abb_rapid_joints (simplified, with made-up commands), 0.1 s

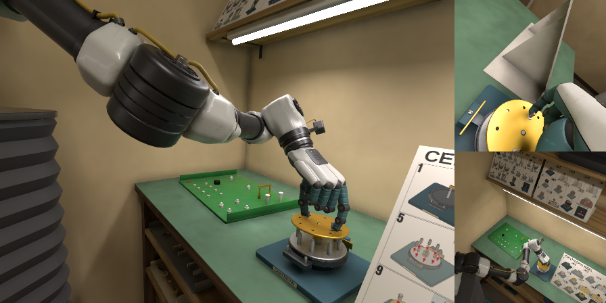R joints -3 55 82 23 -101 118, 273 -662 107, 0 0 -100, -58 -82 0, 39, tips 15 10 124, 15 83 125, 6 45 62, -10 43 56, -22 42 50. Torso joints 426. Base. Camera -238 -650 323, 92 34 -19, 36 -93 4
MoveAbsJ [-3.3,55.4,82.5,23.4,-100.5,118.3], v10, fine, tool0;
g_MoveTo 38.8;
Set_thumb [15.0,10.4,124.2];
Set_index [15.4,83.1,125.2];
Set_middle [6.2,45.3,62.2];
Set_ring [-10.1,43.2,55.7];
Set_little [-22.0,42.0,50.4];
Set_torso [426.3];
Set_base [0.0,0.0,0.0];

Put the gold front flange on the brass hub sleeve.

MoveAbsJ [-2.6,54.4,81.4,22.2,-100.1,117.6], v50, fine, tool0;
g_MoveTo 24.1;
Set_thumb [15.2,19.3,123.5];
Set_index [15.6,73.0,125.5];
Set_ring [-10.3,43.4,55.5];
Set_little [-21.3,41.2,51.1];
